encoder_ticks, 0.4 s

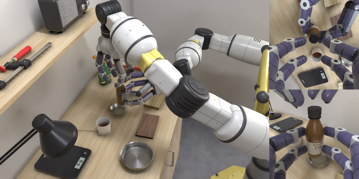R joints 95 9 -83 101 -154 56 -17, 803 274 137, 75 62 -24, 64 -77 0, 43, tips 30 -33 233, 29 36 234, -29 34 234, -29 -31 234. L joints 127 20 -101 49 -65 112 -167, 819 307 256, 0 0 -100, -95 30 0, 43, tips 30 34 234, 29 -34 235, -29 -33 234, -29 34 235. Torso joints 406. Camera 298 1225 1017, 33 -71 -62, -92 -39 -4
3134,2155,1099,3202,300,2690,1849,43,30,-33,233,29,36,234,-29,34,234,-29,-31,234,3490,2279,894,2609,1307,3324,150,43,30,34,234,29,-34,235,-29,-33,234,-29,34,235,406

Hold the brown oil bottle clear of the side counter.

3134,2156,1099,3201,306,2686,1846,28,30,2,219,29,-16,211,-29,-17,210,-29,18,210,3488,2280,894,2611,1307,3322,151,43,30,34,234,29,-35,234,-29,-33,234,-29,34,235,406
